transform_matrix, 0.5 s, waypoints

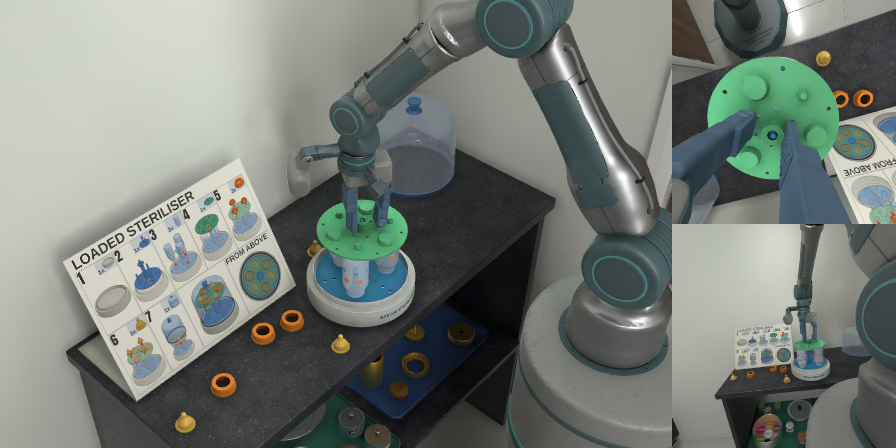R 531 24 999, 1 1 -100, 64 77 1, 35. Base. Camera -221 1066 2101, 46 -60 -65, -80 -60 -1
matrix: -0.766 0.643 0.011 0.531 0.643 0.766 0.007 0.024 -0.004 0.012 -1.000 0.999; gripper: 0.035
base: 0.000 0.000 0.000

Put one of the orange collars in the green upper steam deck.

matrix: -0.690 0.724 0.024 0.540 0.724 0.690 0.016 0.041 -0.005 0.028 -1.000 1.026; gripper: 0.038
